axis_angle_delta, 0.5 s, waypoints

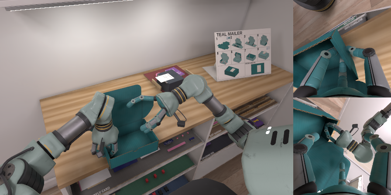R 488 -58 170, 7 92 -40, 1 40 92, 123, tips 0 -71 147, 60 35 147, -59 34 147. L 518 67 28, 0 0 -100, -2 100 0, 2, tips 0 17 144, 5 1 146, -5 0 146. Base. Camera 67 169 650, 68 -40 -62, -49 -87 3

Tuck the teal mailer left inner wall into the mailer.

right position: -2.2 -12.9 -1.8; rotation: -0.97 -0.11 0.20 48.5; gripper: 12.2; thumb: 0.0 0.1 0.0; index: 0.0 0.0 0.0; middle: 0.0 0.0 0.0
left position: 1.2 1.3 0.0; rotation: 0.01 0.02 1.00 3.5; gripper: 3.0; thumb: 0.0 -2.0 -1.1; index: -3.3 1.5 -3.1; middle: 3.2 1.6 -3.0
base: 0.0 0.0 0.0
